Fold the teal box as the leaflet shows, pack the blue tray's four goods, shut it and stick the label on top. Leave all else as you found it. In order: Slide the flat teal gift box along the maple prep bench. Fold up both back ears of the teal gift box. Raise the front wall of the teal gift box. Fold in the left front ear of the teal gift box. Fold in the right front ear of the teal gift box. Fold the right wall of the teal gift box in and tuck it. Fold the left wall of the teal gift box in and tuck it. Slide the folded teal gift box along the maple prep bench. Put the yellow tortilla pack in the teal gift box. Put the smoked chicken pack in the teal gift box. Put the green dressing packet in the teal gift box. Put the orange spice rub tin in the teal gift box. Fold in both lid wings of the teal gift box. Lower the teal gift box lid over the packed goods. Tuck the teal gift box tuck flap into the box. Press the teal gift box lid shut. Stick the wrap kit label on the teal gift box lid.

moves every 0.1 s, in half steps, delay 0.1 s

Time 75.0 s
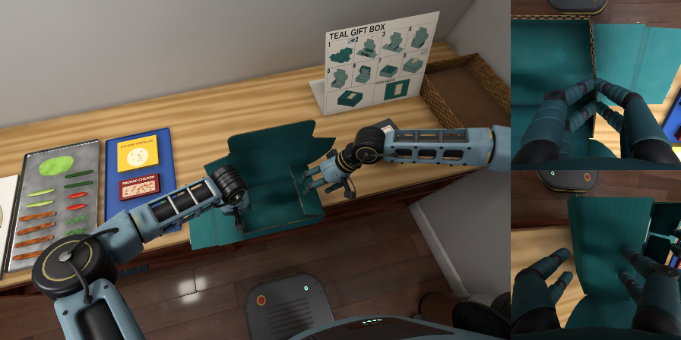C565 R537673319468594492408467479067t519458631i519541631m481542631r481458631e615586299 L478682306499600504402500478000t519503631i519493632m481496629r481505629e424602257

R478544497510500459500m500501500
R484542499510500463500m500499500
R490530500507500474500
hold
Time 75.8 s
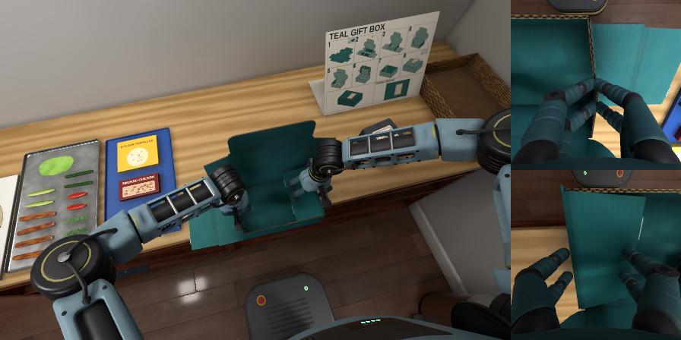C565 R534681318493600499403493478068t519458631i519543631m481542631r481458631e600586304 L477682306499600504402500478000t518502630i519493632m481496629r481505629e424602257

hold
R504524502t500505500i500497500m500495500r500505500
R510546504i500496500
R512556503500500498500t500505500r500505500
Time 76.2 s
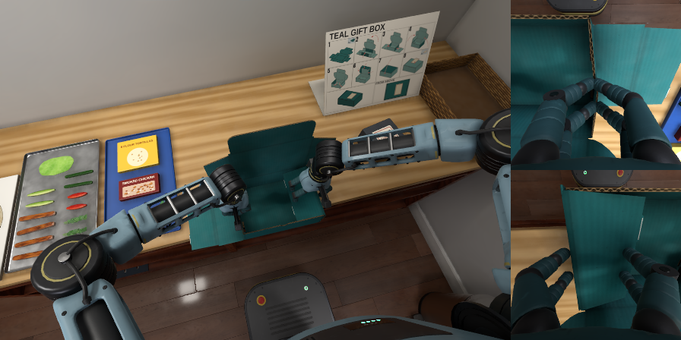C565 R534684318493600499403493478064t519462631i519542631m481541631r481461631e599587304 L477682306499600504402500478000t518502630i519493632m481496629r481505629e424602257

R510552504t500505500i500496500m500495500r500505500
R508540504500500496500t500505500i500501500m500501500r500505500e498532500 Le504510502
R506534504t500505500m500502500r500505500e500532500
R506524504500500496500t500505500m500502500r500505500e502526500 Le504502504
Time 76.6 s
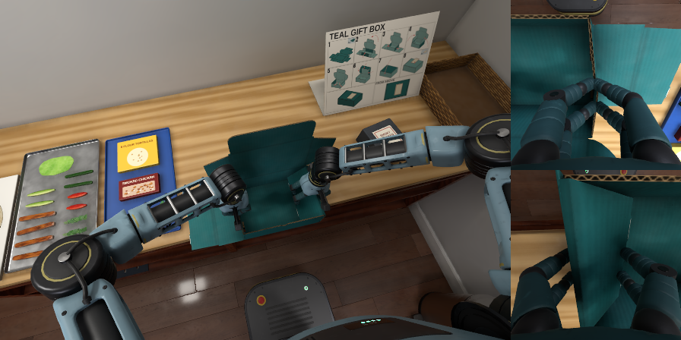C565 R536691319494600498403494478057t519467631i519541631m481540631r481466631e599592304 L477682306499600504402500478000t518502630i519493632m481496629r481505629e424602257

R508518504502500496500t500505500r500505500
R508514504t500505500r500505500
R508512504t500505500r500505500
R506510504t500505500r500505500
